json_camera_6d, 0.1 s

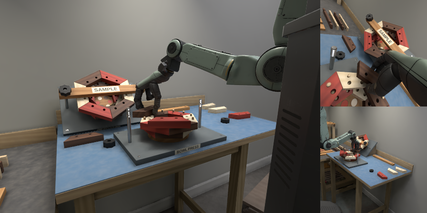R -49 11 743, 0 98 21, -86 -11 50, 44, tips 20 25 149, 31 88 150, 8 88 150, -14 51 67. Base. Camera 281, -1 -98 -22
{"arm": {"position": [-0.049, 0.011, 0.743], "rotation": [-0.511, 0.180, -0.841, -0.860, -0.111, 0.499], "gripper": 0.044, "thumb": [0.020, 0.025, 0.149], "index": [0.031, 0.088, 0.150], "middle": [0.008, 0.088, 0.150], "ring": [-0.014, 0.051, 0.067]}, "base": [0.000, 0.000, 0.000]}

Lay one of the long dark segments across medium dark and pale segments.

{"arm": {"position": [-0.048, 0.003, 0.742], "rotation": [-0.511, 0.180, -0.841, -0.860, -0.110, 0.498], "gripper": 0.057, "thumb": [0.020, 0.017, 0.149], "index": [0.031, 0.096, 0.150], "middle": [0.008, 0.095, 0.150], "ring": [-0.014, 0.050, 0.072]}, "base": [0.000, 0.000, 0.000]}
